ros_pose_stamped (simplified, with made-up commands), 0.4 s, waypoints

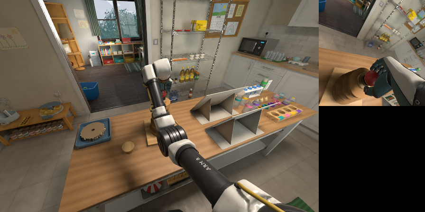R 657 -262 337, 0 1 -100, 87 -50 0, 52, tips 15 13 124, 21 81 126, 4 80 125, -13 81 121, -27 82 109. Base. Head -20 36. Camera 82 -33 706, 75 -28 -60, -34 -94 0
pose: {position: {x: 0.6574, y: -0.2616, z: 0.3365}, orientation: {x: -0.865, y: -0.501, z: -0.002, w: 0.002}}
gripper: {position: 0.0521}
thumb: {thumb_x: 0.0154, thumb_y: 0.0134, thumb_z: 0.1244}
index: {index_x: 0.0206, index_y: 0.0808, index_z: 0.1255}
middle: {middle_x: 0.0043, middle_y: 0.0801, middle_z: 0.1249}
ring: {ring_x: -0.0128, ring_y: 0.0806, ring_z: 0.1214}
little: {little_x: -0.0272, little_y: 0.0825, little_z: 0.1092}
base: {forward: 0.0000, left: 0.0000, turn_left: 0.000}
head: {pan: -0.350, tilt: 0.627}

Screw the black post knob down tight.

pose: {position: {x: 0.6623, y: -0.2615, z: 0.3496}, orientation: {x: -0.680, y: -0.733, z: 0.000, w: -0.001}}
gripper: {position: 0.0518}
thumb: {thumb_x: 0.0154, thumb_y: 0.0132, thumb_z: 0.1244}
index: {index_x: 0.0206, index_y: 0.0806, index_z: 0.1255}
middle: {middle_x: 0.0043, middle_y: 0.0802, middle_z: 0.1249}
ring: {ring_x: -0.0128, ring_y: 0.0803, ring_z: 0.1214}
little: {little_x: -0.0272, little_y: 0.0827, little_z: 0.1091}
